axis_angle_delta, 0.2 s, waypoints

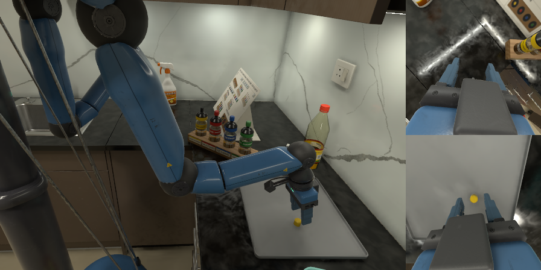R 482 -486 54, 21 -14 -97, -55 -83 0, 49. L 480 308 183, 62 0 -79, 0 -100 0, 64. Base. Camera -138 -650 616, 63 61 -48, 71 -70 5

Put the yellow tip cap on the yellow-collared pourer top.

right position: 0.0 0.0 0.0
left position: 0.0 0.0 0.0
base: 0.0 0.0 0.0
